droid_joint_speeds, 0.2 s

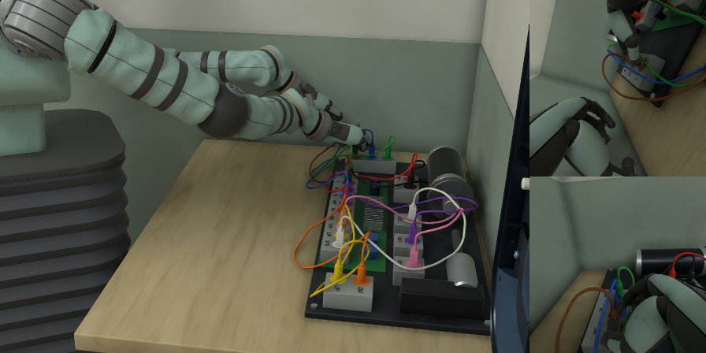R joints 58 15 -64 55 14 -56 155, 668 -31 901, 53 52 -67, 71 -71 1, 2, tips 15 28 91, 16 48 92, 5 37 53. L joints 47 14 -32 66 26 -60 20, 642 93 904, 31 24 -92, -83 53 -15, 29, tips 13 -11 91, 13 -68 91, 5 -36 62. Torso joints 329. Base. Camera -48 -1359 1484, 33 86 -40, 94 -35 1

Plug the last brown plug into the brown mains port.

[-0.14, -0.08, 0.23, -0.06, -0.31, 0.14, -0.04, 1.00, 0.010, 0.030, -0.040, 0.010, -0.025, -0.040, 0.000, 0.000, 0.000, 0.01, 0.00, 0.00, -0.01, 0.01, 0.00, 0.00, 0.64, 0.000, 0.000, 0.000, 0.000, 0.000, 0.000, 0.000, 0.000, 0.000, -0.002, 0.000, 0.000, 0.00]
